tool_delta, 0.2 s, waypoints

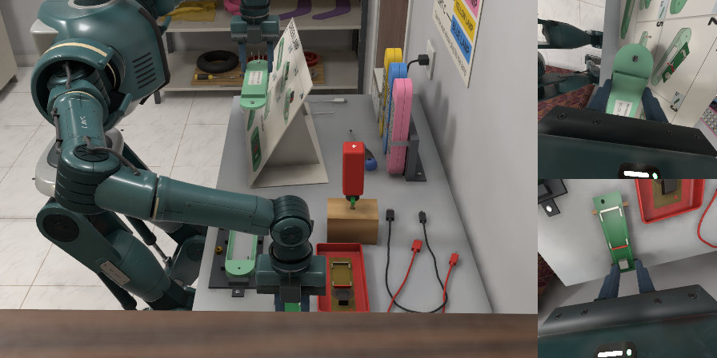R 14 783 702, 1 100 0, 100 -1 -8, 28. L -50 617 1343, 0 100 0, 100 0 -5, 52. Base. Camera 1638, -2 58 82, 100 3 0

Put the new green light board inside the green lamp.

R490492500500500501500 L500500500500500500490 B500500500
